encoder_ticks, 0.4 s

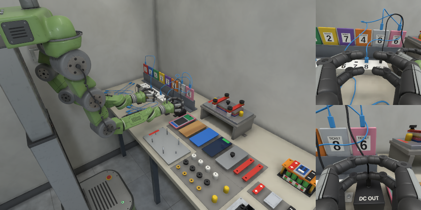R joints -11 12 -16 83 50 18 32, 675 -134 888, 100 -2 -3, -2 -100 1, 0, tips 19 -7 131, 18 5 131, -18 7 131, -18 -8 131. L joints -37 -27 40 72 81 41 -8, 566 18 928, 99 -2 -10, -2 -100 2, 15, tips 18 16 130, 18 -15 131, -18 -15 130, -18 15 131. Torso joints 739. Base. Camera -25 -951 1557, 45 71 -54, 83 -56 -5
1920,2181,1871,2992,2617,2250,2411,0,19,-7,131,18,5,131,-18,7,131,-18,-8,131,1632,1737,2499,2869,2974,2515,1959,15,18,16,130,18,-15,131,-18,-15,130,-18,15,131,739,0,0,2048

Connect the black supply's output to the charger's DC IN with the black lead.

1919,2189,1868,2954,2542,2269,2480,0,19,-2,128,18,-2,127,-18,0,127,-18,-1,127,1634,1739,2500,2867,2977,2513,1957,15,18,16,130,18,-16,131,-18,-15,130,-18,16,131,738,0,0,2048
